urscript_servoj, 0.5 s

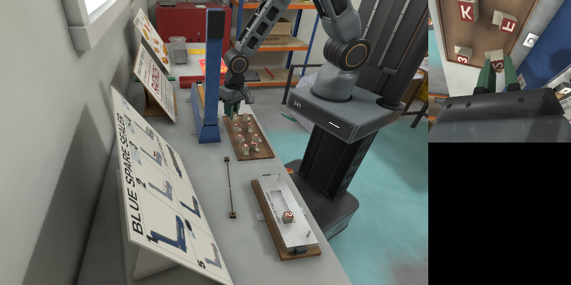R joints 19 32 116 0 31 63, 442 -133 57, 1 0 -100, 99 12 1, 18. Torso joints 483. Base. Camera 924 498 511, -43 -67 -61, -85 52 3
servoj([0.3373, 0.5594, 2.0313, 0.0059, 0.5443, 1.1052])
rq_move(206)
set_torso([0.483])
set_base([0.000, 0.000, 0.0000])

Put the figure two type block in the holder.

servoj([0.1236, 0.4631, 1.9948, 0.0054, 0.6762, 1.4134])
rq_move(255)
